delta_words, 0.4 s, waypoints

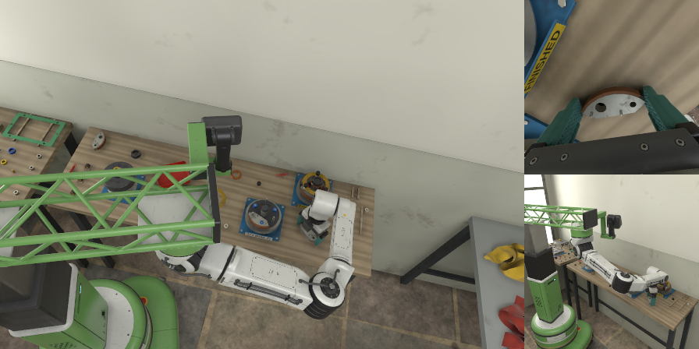R 303 1296 589, 0 100 0, 62 0 -79, 90. Base. Camera 1313, 8 84 54, 100 -10 0

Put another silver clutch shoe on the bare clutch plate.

R left 23 up 59 away 11 ccw 9 close 9 B500500500
